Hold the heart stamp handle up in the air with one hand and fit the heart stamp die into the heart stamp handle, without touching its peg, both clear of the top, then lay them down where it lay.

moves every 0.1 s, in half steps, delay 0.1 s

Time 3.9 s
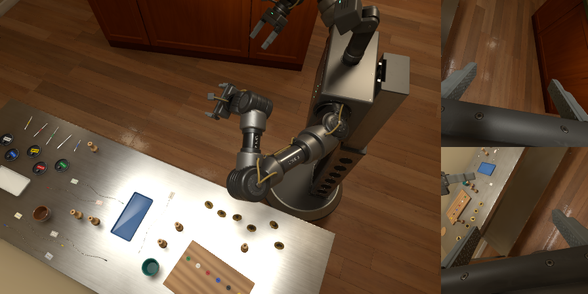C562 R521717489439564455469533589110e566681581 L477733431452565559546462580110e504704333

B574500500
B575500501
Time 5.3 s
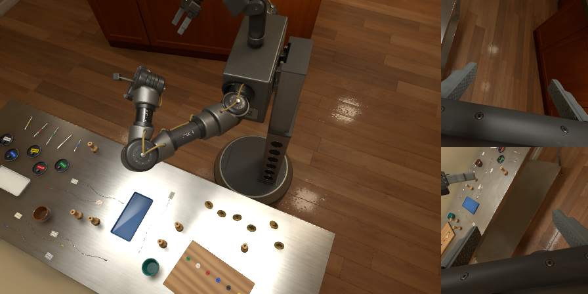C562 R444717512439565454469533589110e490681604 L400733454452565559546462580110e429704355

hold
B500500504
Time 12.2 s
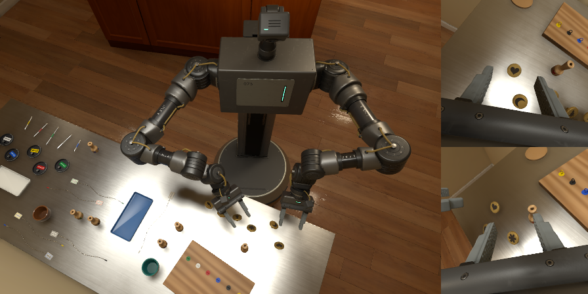C562 R508781320548562438418507444056e415740381 L553786317482571432402493518064e622715356

R497560454491500504500 L477546482498498491500
R497544462493500503500 L482536488499498494500
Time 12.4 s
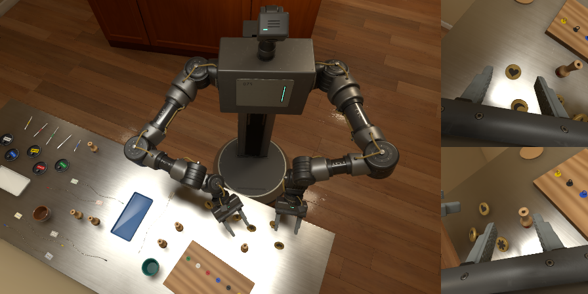C562 R508789314546561436418503443056e416747381 L550792314486571431402497517064e617719354

R497524479496500501500 L489520493499498498500
hold
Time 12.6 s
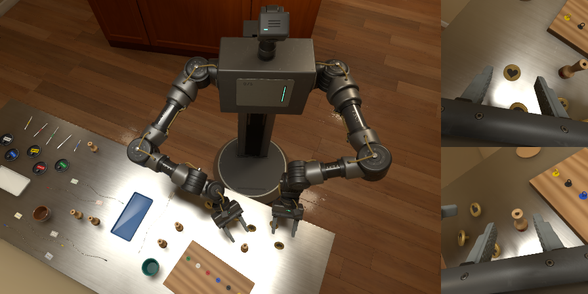C562 R507794310546561435418501443056e417751382 L548797312488571431401500517064e612723353

hold
R502498500
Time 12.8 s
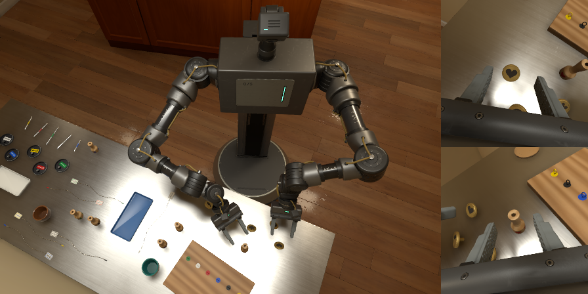C562 R507795309546560435418500443056e417751382 L547797312488571430401500516064e612723353

hold
hold
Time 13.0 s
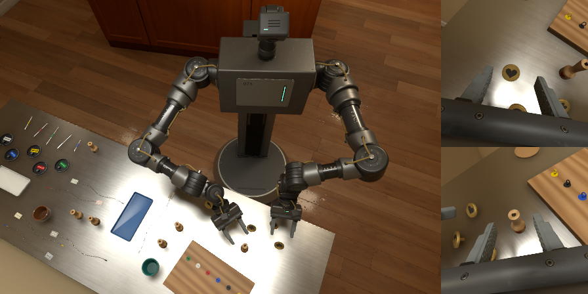C562 R507795309546560434418500443056e417751382 L548797312488571430401500516064e612723353

R506522493 L498520491
R511546486 L498542483
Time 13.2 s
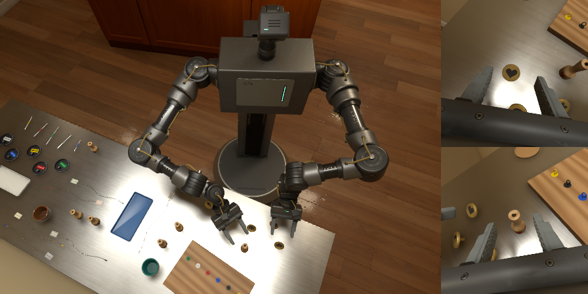C562 R507795309546560434418500443056e417751382 L548797312488571430401500516064e612723353

R517570481 L500562475
R518574477 L499564471500502500500e503540503
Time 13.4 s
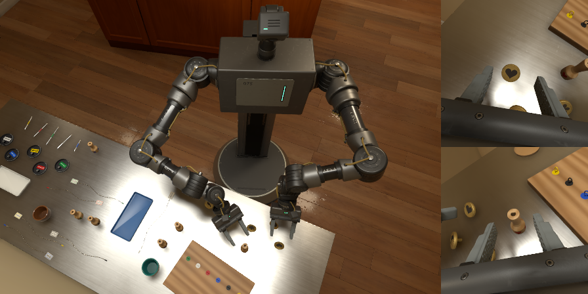C562 R508799308546560435418500443056e419754382 L547801311488571430401500516064e612726353

R517568479 L498558475
R515554481 L495546478
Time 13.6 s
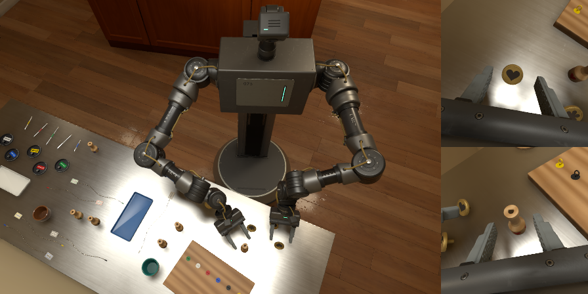C562 R510806306546560435418501443056e422758382 L547807308488571430401500516064e612730354

R512538482 L496534483
R510528484 L497526485
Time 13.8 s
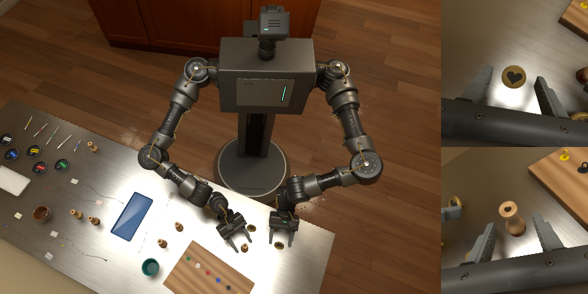C562 R511812304546560435418500443056e425761381 L547812306488571430401500517064e612733354

R507516489 L498514491
L501506496
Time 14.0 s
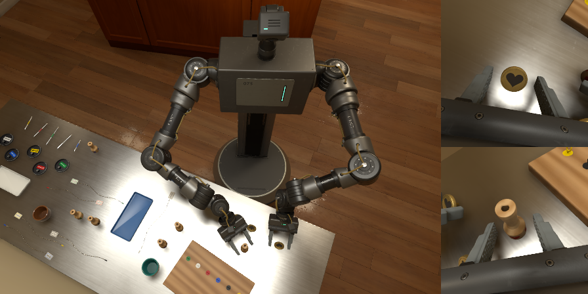C562 R512815302546560434418500443056e427763381 L546815304488571430401500517064e612735354

R500500500
R500498502500500500460 L500500502500500500460
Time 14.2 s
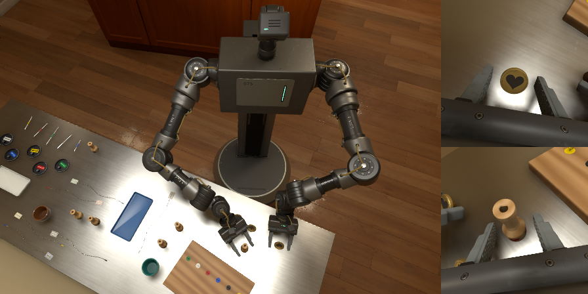C562 R513816301546560435418500443056e427763381 L546816304488571430401500517064e612735354

R500498500500500500460 L500500502500500500460
R500498500500500500460 L500500500500500500460
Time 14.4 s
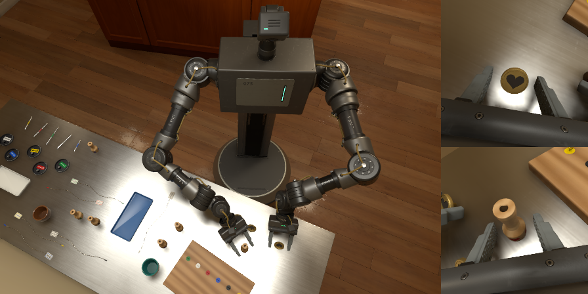C562 R513816302546560434418500443055e427763381 L546816304488571430401500517064e612735354

R500500500500500500460 L500500500500500500460
L500500500500500500460
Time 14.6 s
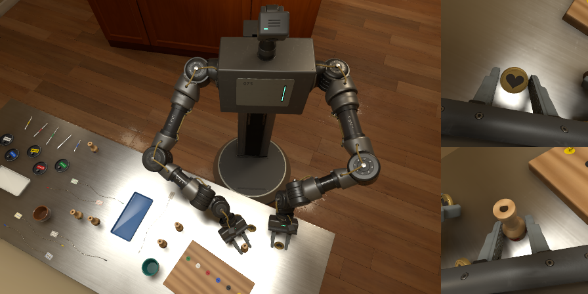C562 R513816302546560435418500443031e427763381 L546816304488571430401500517040e612735354

R500500500
hold
hold
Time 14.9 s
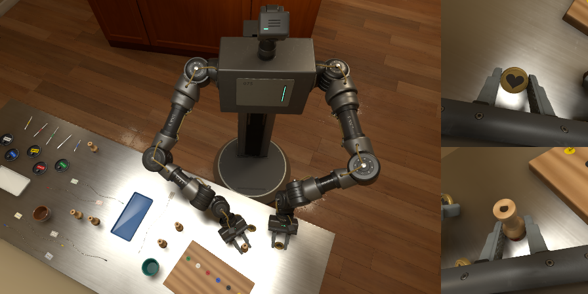C562 R513816302546560435418500443030e427763381 L546816304488571430401500517039e612735354

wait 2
R502484499498498501500 L498476501499504498500
R502468499497496503500 L497450503497508495500
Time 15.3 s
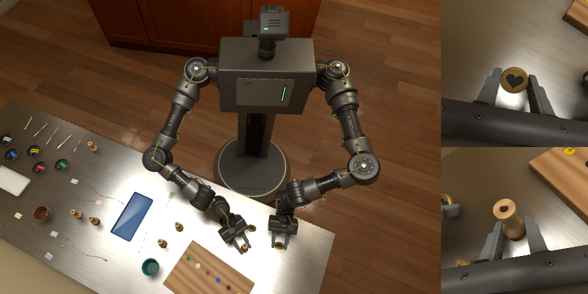C562 R513816302546560435418500443030e427763381 L546816304488571430401500517039e612735354

R501448494494492509500 L493428504492516490500
R499440494493490513500 L492426508489524485500
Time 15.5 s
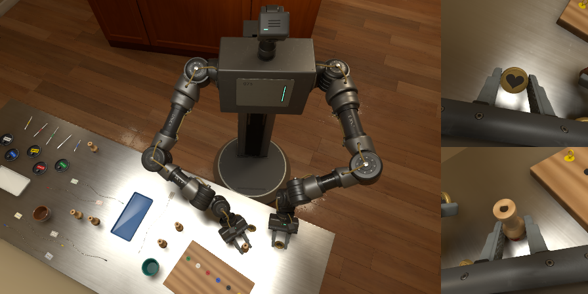C562 R513812301546560434419498442030e427762380 L546810304487570430402502521039e612733354

R502444492490486516500 L490432508488530481500
R502458492490484518500 L492444506489534479500e512446503
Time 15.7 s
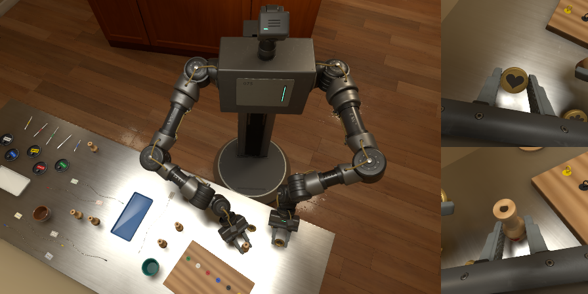C562 R513806300546560434421493439030e427758379 L545803305484568428405509529039e613728354

R504470493489480520500e502460484 L492452506487534478500e512450503
R501474494489480520500 L492454506486534480500
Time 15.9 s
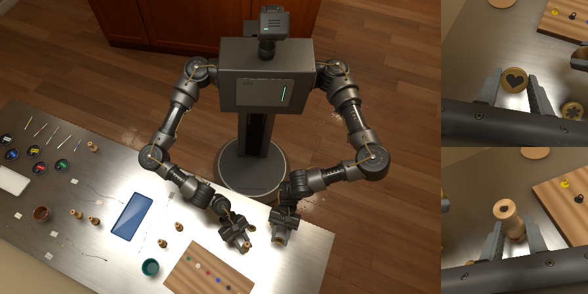C562 R513802300546561435426486435030e427754377 L544798306481566428410517539039e614723354

R501472494487482520500 L490452506486532480500
R501474494487482520500 L492454508488532481500
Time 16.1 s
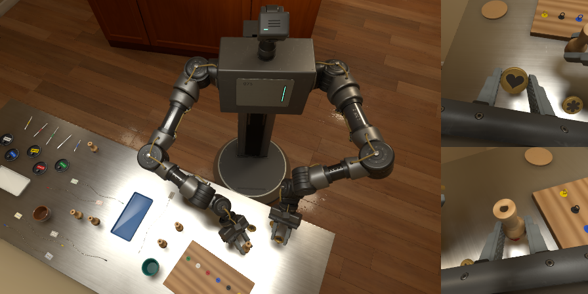C562 R513800299546561436432478430030e427750376 L543793306477564427416525548039e615718354

R504472493487482522500 L490452508488534481500
R502474492487480522500 L490452508486534480500
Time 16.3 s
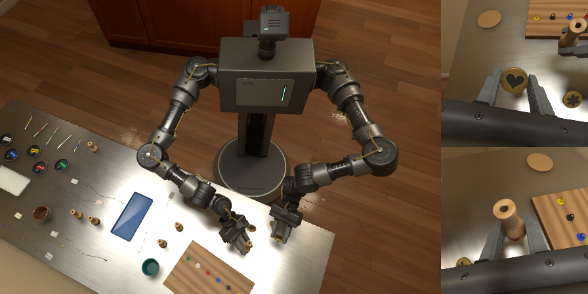C562 R514797298546561436438471428030e427748375 L542789307474563427423532556039e617714355

R504474493487480520500 L490452506487534478500
R501474494487482520500 L492452508487534478500
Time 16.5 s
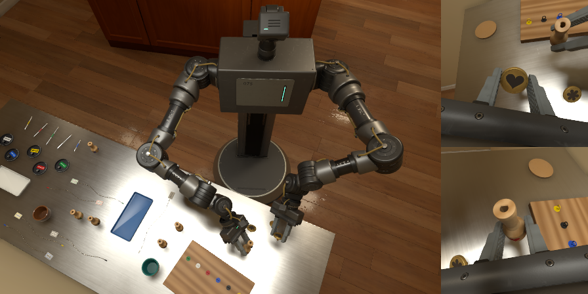C562 R514795298546562436445463425030e428745374 L542784308469562427433540562039e619711356

R501474494489482520500 L492454508488534481500
R501472494487482520500 L492454508488534481500
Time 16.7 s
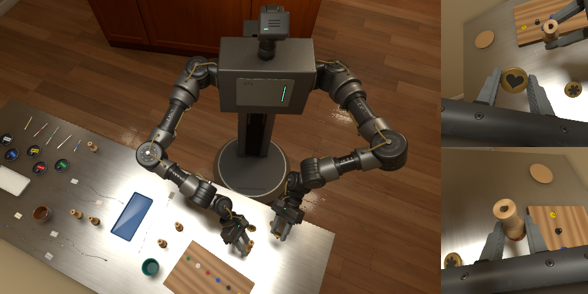C562 R514792297545562436452456424030e428742373 L541780308466561429444548568039e621707357

R504472493487480520500 L492454508486532480500
R502474492487482522500 L492454508486532480500e515458516
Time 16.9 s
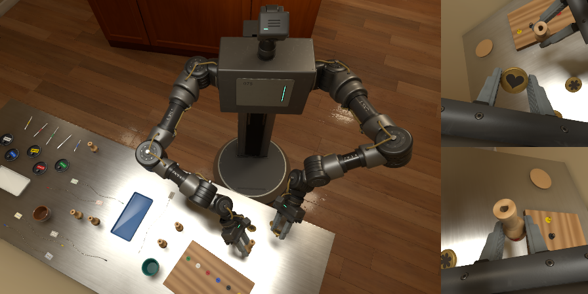C562 R514790296545562436460450423030e429739372 L540775309462560430455554571039e623704358

R500474492489482522500 L490454508486534480500e515460516
R499474494489482520500 L490452508488534481500e517464516
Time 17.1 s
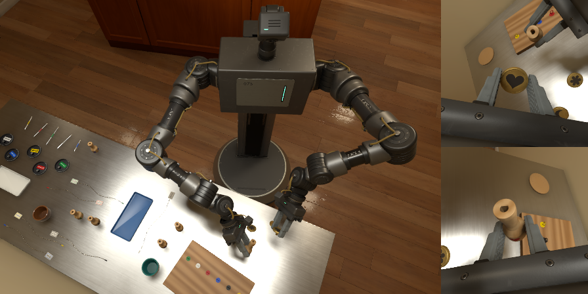C562 R514787295545563436469444423030e429736371 L539771310458560431466560573039e625700359

R501472494487480520500 L490454508489534479500
R503474495487482520500 L488458507488532481500
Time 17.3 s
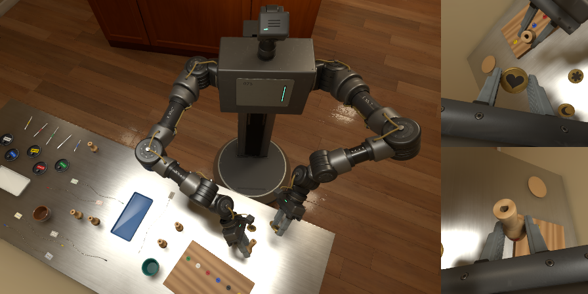C562 R514785295544563437478440424030e430733371 L538766311455560434479565573039e626697361

R503472495488482518500 L479462501488530483500
R503470495490484516500 L468470497488528483500
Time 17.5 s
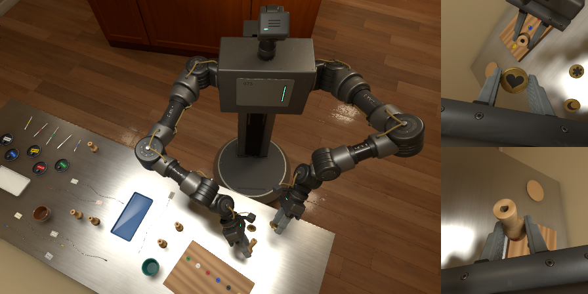C562 R515782294544563437487435425030e430730370 L537762311452561437492569572039e627694362

R505464497492488515500 L451480488489524485500
R508460500493490511500 L441490482491522486500
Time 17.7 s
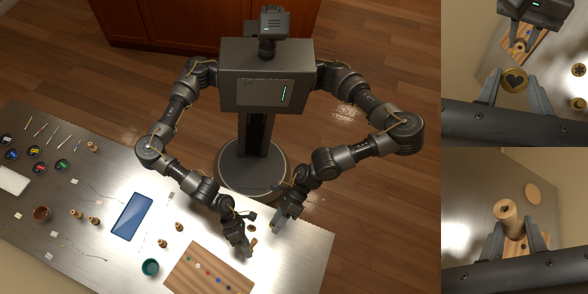C562 R515779294544564437494432427030e431727370 L534760310450561439502572570039e626692363

R507462504 L441498480494518490500
R507470504 L451500482496512493500
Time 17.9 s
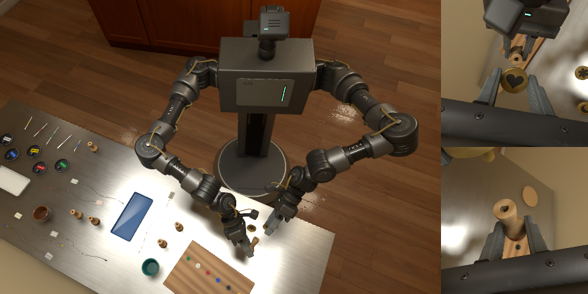C562 R516775294544564437499430428030e432724369 L528759308448562441510573567039e622691362

R505480503 L469502491497506497500
hold
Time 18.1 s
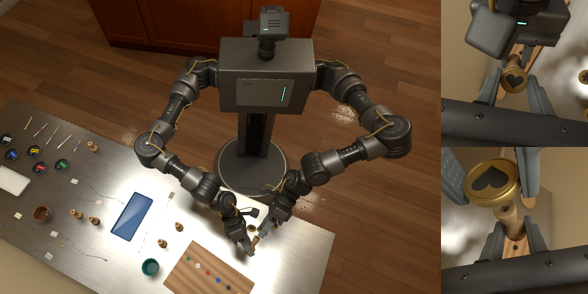C562 R516773294544564437499430428030e432722369 L523759307447562442514574566039e617692360

hold
L502498500
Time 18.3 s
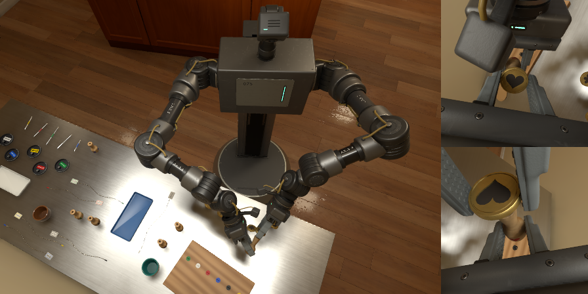C562 R517772294544564437499430428030e432721369 L522759307447562442515574565039e616692360

hold
L500500500500500498500
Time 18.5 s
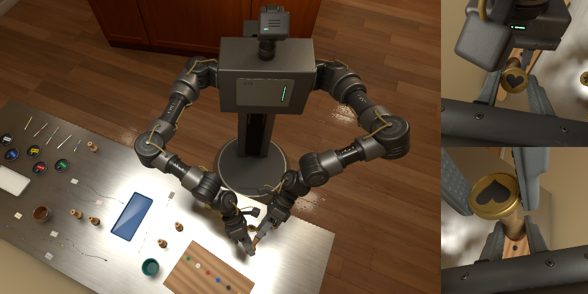C562 R517772294544564437499430428030e433721369 L522759307447562442514574565039e616692360

L500500498
L500500498
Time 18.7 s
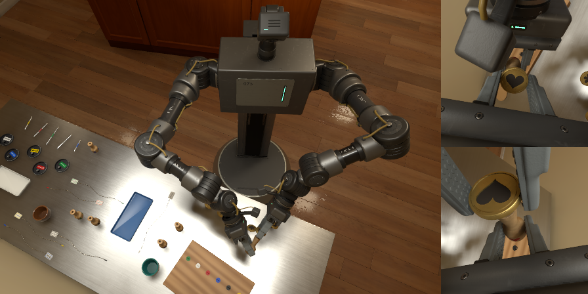C562 R517772294544564437499430428030e433721369 L522759307447562442515574565039e616692360

L500500498
L500502498500502500500
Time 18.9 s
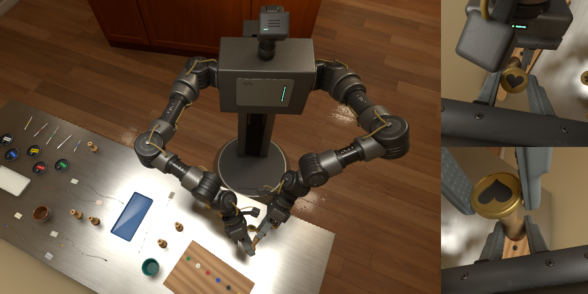C562 R517772294544564437499430428030e433721369 L522760306447562442515574566039e615692360

hold
L500500500
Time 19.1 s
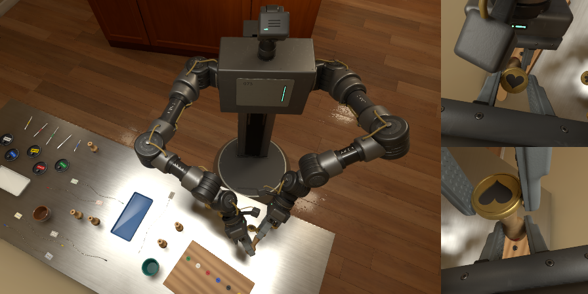C562 R517772294544564437499430428030e433721369 L522760306447562442516574565039e616692360

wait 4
L500500500
hold
L499502498
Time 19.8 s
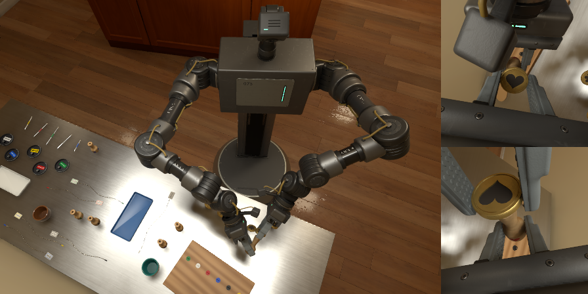C562 R517772294544564437499430428030e432721369 L522760306447562442516574565039e616692360

L499502498
L499502498
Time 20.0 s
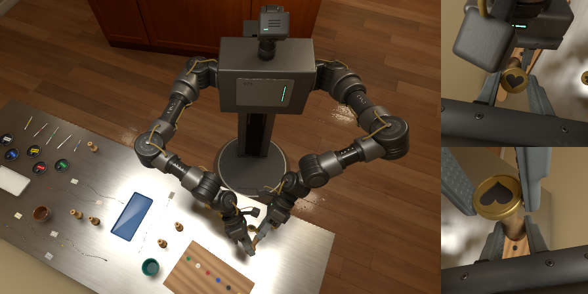C562 R517772294544564437499430428030e432721369 L522760306447562442516574565039e615692360

L499502498
L497504497
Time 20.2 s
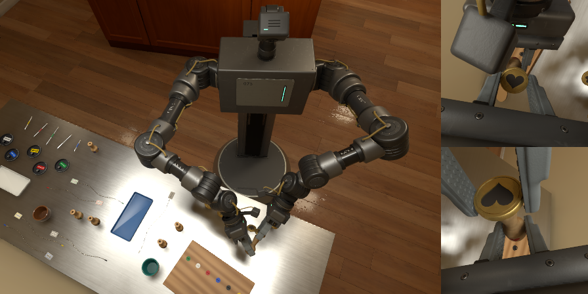C562 R517772294544564437499430428030e432721369 L522760305447562442516574565039e615692360

hold
hold
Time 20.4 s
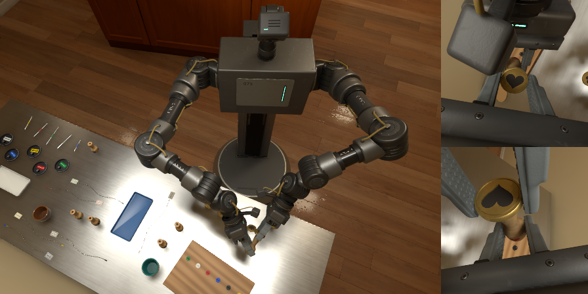C562 R517772294544564437499430428030e432721369 L522761305447562442516574565039e615693359

L500500500
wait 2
L495506495
L493512488
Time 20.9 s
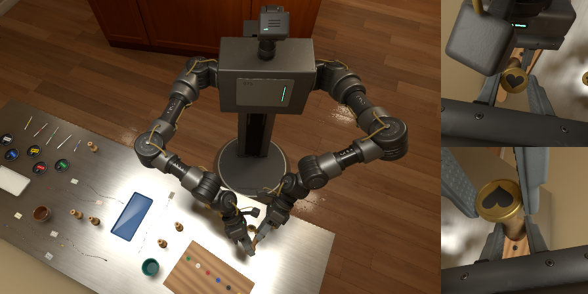C562 R517772294544564437499430428030e433721369 L522761305447562442516574565039e615693359

L489516485
L488516483
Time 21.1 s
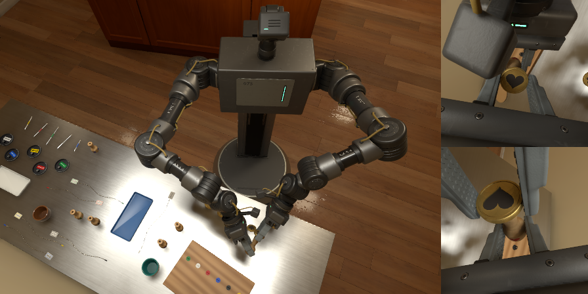C562 R516772294544564437499430428030e433721369 L521762304447562443516574566039e614694359

L488518483
L488518481
